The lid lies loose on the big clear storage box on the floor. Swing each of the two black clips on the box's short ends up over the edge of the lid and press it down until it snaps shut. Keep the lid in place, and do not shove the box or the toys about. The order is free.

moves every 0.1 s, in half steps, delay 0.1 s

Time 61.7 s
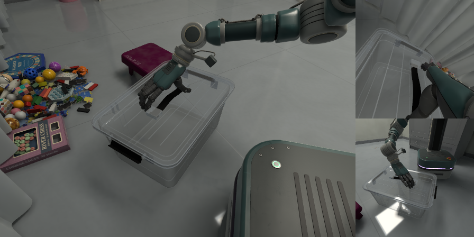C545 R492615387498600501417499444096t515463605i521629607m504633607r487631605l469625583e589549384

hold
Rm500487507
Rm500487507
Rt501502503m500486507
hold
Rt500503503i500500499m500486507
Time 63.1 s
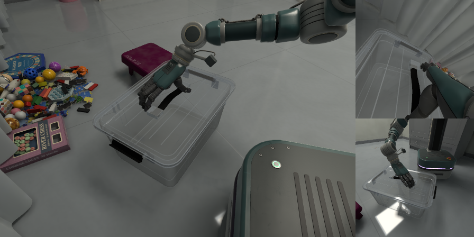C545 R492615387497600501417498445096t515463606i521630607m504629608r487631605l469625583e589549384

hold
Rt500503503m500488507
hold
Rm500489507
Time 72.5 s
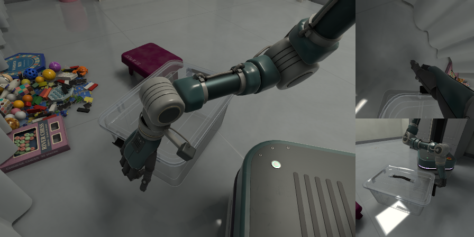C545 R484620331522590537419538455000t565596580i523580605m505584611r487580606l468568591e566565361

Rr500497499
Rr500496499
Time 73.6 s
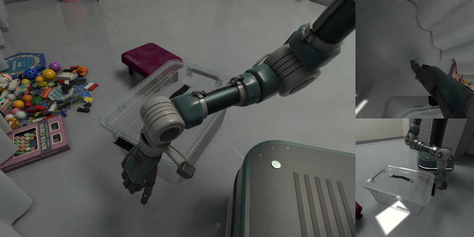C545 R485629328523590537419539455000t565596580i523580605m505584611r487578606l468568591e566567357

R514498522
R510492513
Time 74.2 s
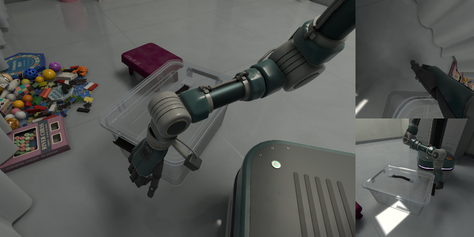C545 R487627331523590537419539455000t565596580i523580605m505584611r487578606l468569591e568566360

R495480494l500500499
R496478495
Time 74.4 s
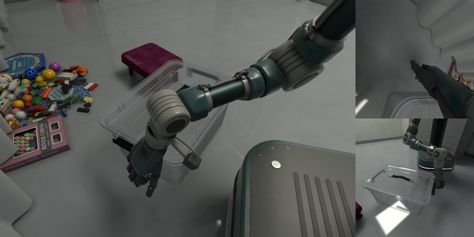C545 R487625330523590537419539455000t565596580i523580605m505584611r487578606l468569592e568566360

R499480498
R500480500
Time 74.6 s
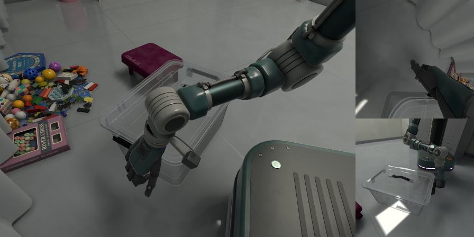C545 R486623330523590537419539455000t565596580i523580605m505584611r487578606l468569591e567566360

R502482503l500499500
R504486505
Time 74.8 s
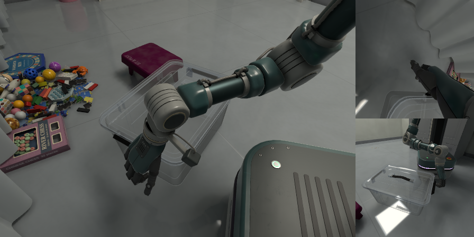C545 R486622330522590537419538455000t565596580i523580605m505584611r487578606l468569591e567566361

R505490506
R505494506l500499500
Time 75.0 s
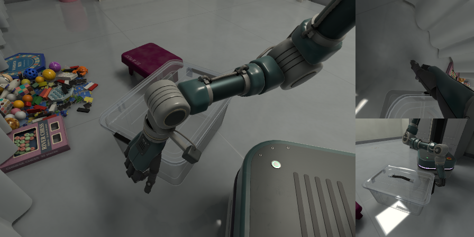C545 R487620331522590537419538455000t565596580i523580605m505584611r487578606l468569591e568565361

hold
hold
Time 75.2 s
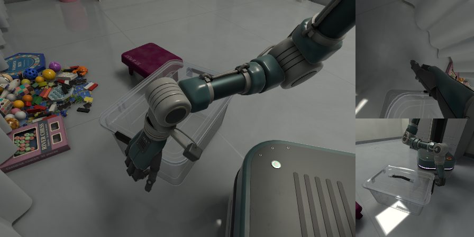C545 R487620331522590537419538455000t565596580i523580605m505584611r487578606l469569591e568565362

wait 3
R501500502
hold
hold
R497482492l499499500
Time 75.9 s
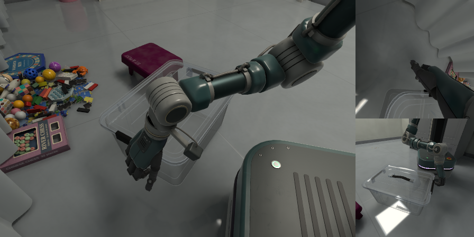C545 R487620331522590537419538455000t565596580i523580605m505584611r487578606l469569591e568565362

R492462486
R490434487
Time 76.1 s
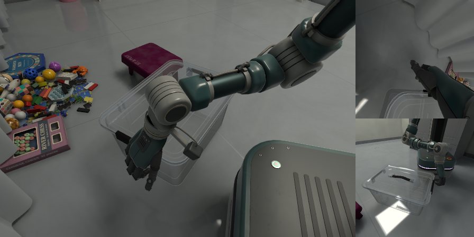C545 R487616330522590537419538455000t565596580i523580605m505584611r487578606l468568591e567565361

R498424504498504501500
R508438551496528505500l500501500
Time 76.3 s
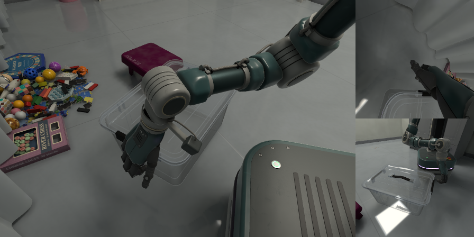C545 R486609330522590537419538456000t565596580i523580605m505584611r487578606l468568591e566565362

R521464602492554509500
R525478631488570511500
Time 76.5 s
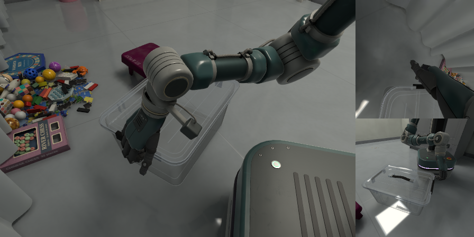C545 R488605339525592530411534470000t565596580i523580605m505584611r487578606l468569591e571563366

R526480635488574511500
R527480634488574511500
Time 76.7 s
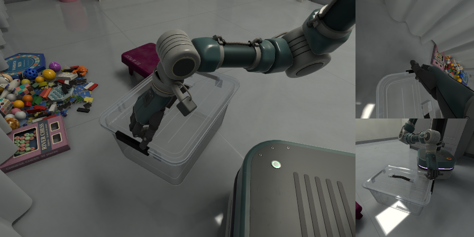C545 R491602353527594518405529492000t565596580i523580605m505584611r487578606l468569591e579561370

R528482636490572513500
R530482635490572513500
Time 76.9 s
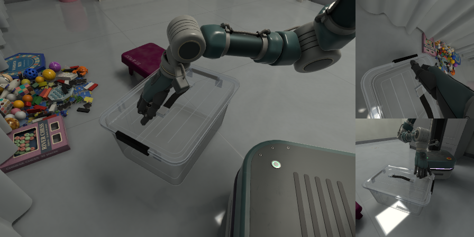C545 R494600366526596507404525516000t565596580i523580605m505584611r487578606l468569591e585560372

R532484631490572510500
R542488621490572507500e536500488
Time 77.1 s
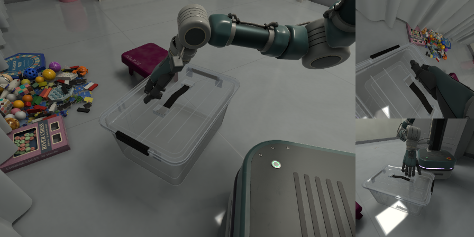C545 R497599379522597496411522539000t565596580i523580605m505584611r487578606l468569591e590559372

R554496610491572504500
R570506598491574502500
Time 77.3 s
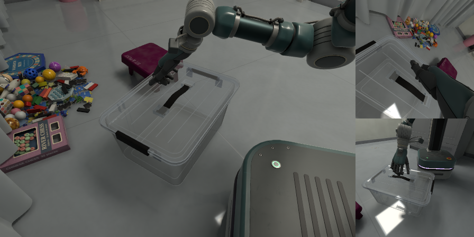C545 R502598390518598487423522559000t565596580i523580605m505584611r487578606l468569591e594559370

R581514589492574496500
R587518580491574494500
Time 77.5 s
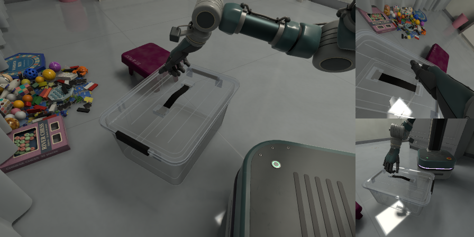C545 R510599400514597479441525577000t565596580i523580605m505584611r487578606l468569591e597559368

R588518579491574494500
R588518579491574494500
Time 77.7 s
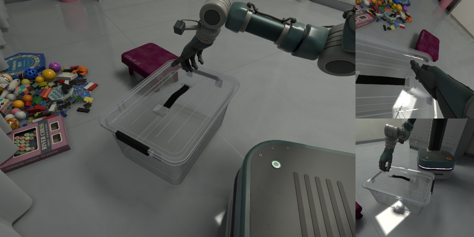C545 R518601408508596473463529589000t565596580i523580605m505584611r487578606l468569591e600560365

R588518579491572494500
R590520578491572494500
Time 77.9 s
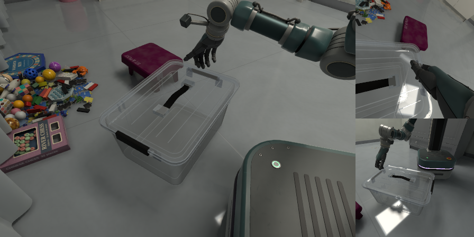C545 R527602416502595468487532594000t565596580i523580605m505584611r487578606l468569591e600561363

R584518573491568494500
R553512545495544496500
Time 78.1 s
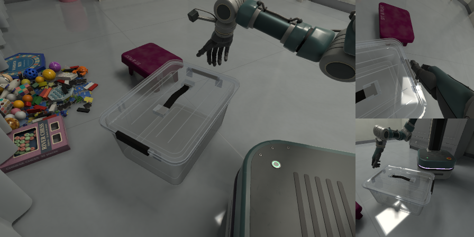C545 R536604424494593465511536593000t565596580i523580605m505584611r487578606l468569591e600561363

hold
R502500499500502497500
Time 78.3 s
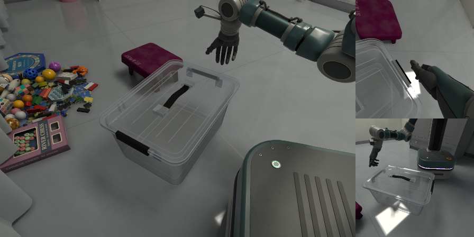C545 R539605426492593464519537591000t565596580i523580605m505584611r487578606l468569591e599561363

R498500497
hold
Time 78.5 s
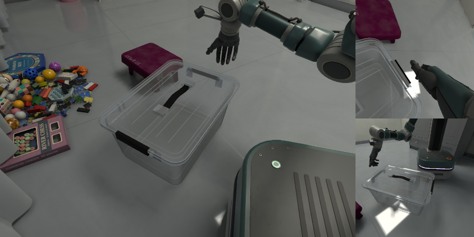C545 R539605426493593464519536591000t565596580i523580605m505584611r487578606l468569591e599561363

hold
hold
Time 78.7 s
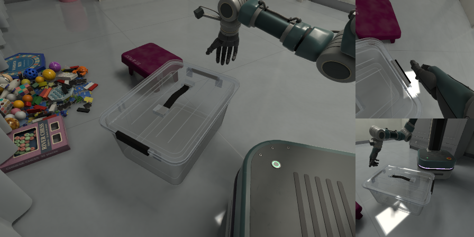C545 R538605425493593464519536591000t565596580i523580605m505584611r487578606l468569591e599561363

hold
R499498498
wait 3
Rt508497492
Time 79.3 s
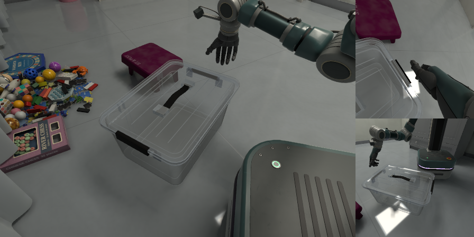C545 R538605425493593464519536591000t565596580i523580605m505584611r487578606l468569591e599562363

R500498500t506498492
Rt518491492
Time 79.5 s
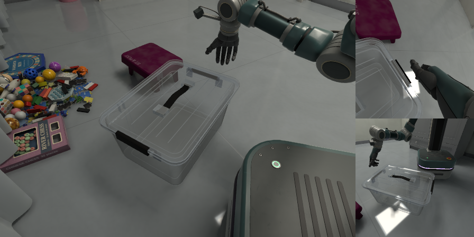C545 R538605425493593464519536591000t569594574i523580605m505584611r487578606l468569591e599562363

Rt533477491
Rt532475491
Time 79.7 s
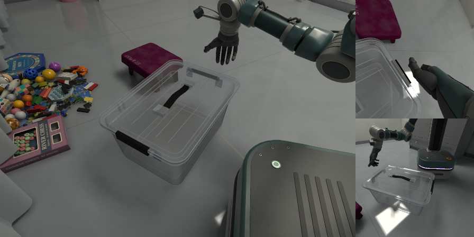C545 R538605425493593464519536591000t584586571i523580605m505584611r487578606l468569591e599561363

Rt524476490
Rt515481492
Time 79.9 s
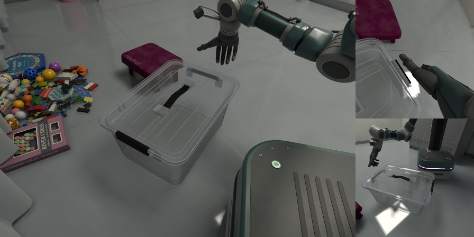C545 R538605426493593464519536591000t603570564i523580605m505584611r487578606l468569591e599561363

Rt512481492
Rt510481492
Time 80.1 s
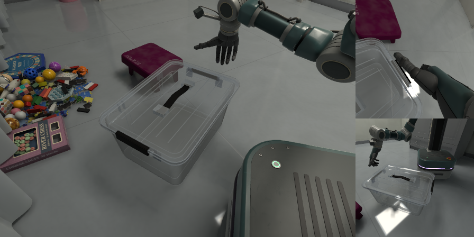C545 R538605426493593464519536591009t611558560i523580605m505584611r487578606l468569591e599561363

Rt508483492
Rt507481491
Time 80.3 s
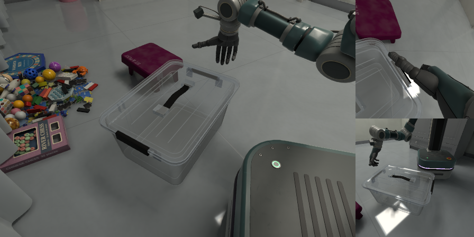C545 R538605426493593464519536591020t617547555i523580605m505584611r487578606l468569591e599561363

Rt506479490
R498504501t504480491
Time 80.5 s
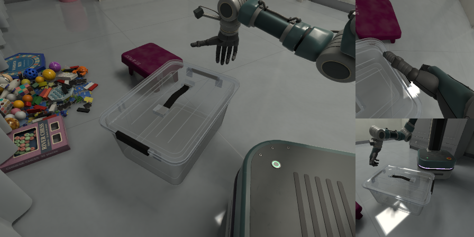C545 R538605426493593464519536591032t621536549i523580605m505584611r487578606l468569591e599561363

R498528511
R499554518498498501500
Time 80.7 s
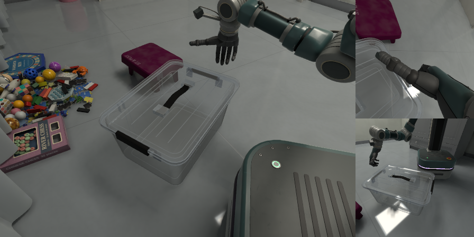C545 R538607426493593464519536591043t623525544i523580605m505584611r487578606l468569591e598562363

R502568516
R503570510500500500500
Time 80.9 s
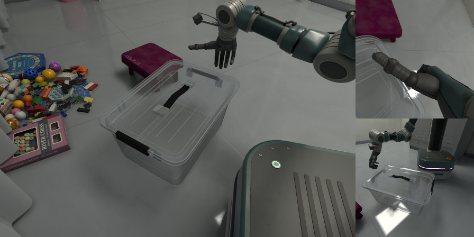C545 R538614428493593463518538591045t623522543i523580605m505584611r487578606l468569591e597562363

R500564500
R495552494
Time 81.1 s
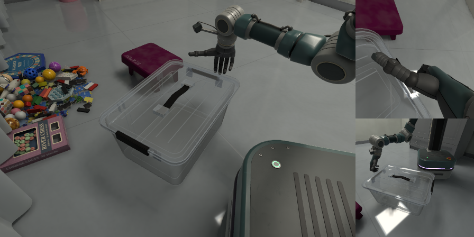C545 R538621429493593463518538591045t623522543i523580605m505584611r487578606l468569591e595563362

R490536483e496506491
R484522475
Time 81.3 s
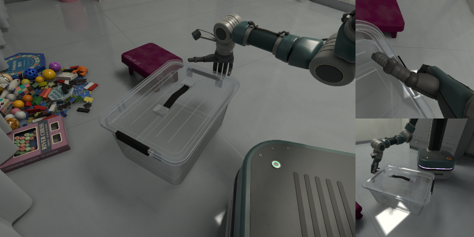C545 R537625428493593463518537591045t623522543i523580605m505584611r487578606l468569591e594563361

R484510472
R484500475
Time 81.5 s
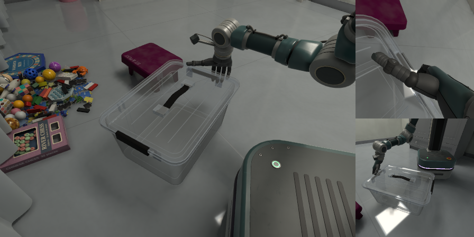C545 R535627425493593463518537591045t623522543i523580605m505584611r487578606l468569591e594564360

R489492481
R492490486
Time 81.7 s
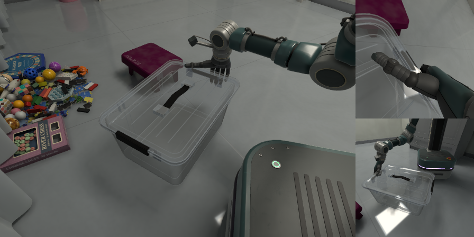C545 R534626423493593464518537591045t623522543i523580605m505584611r487578606l468569591e594565359

R497490492
R500490500
